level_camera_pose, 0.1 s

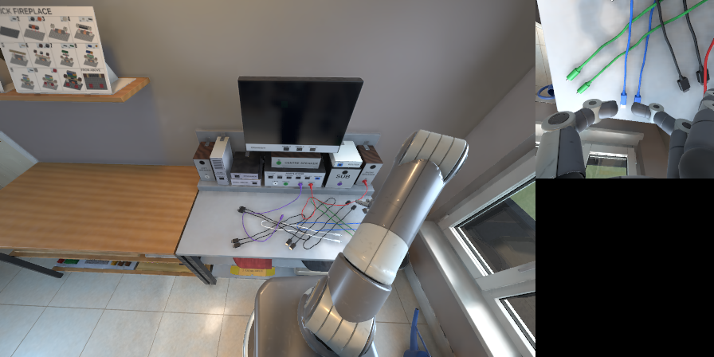R 548 841 465, 6 100 2, -9 -2 100, 19, tips 0 -23 158, 30 125 157, 0 20 160, -30 124 157. Base. Camera 921, 0 74 68, 100 0 0
R637710366506600502491498600019t500500500i500500500m500500500r500500500 B500500500

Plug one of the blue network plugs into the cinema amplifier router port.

R637713366506600502489498599020i500499500r500501499
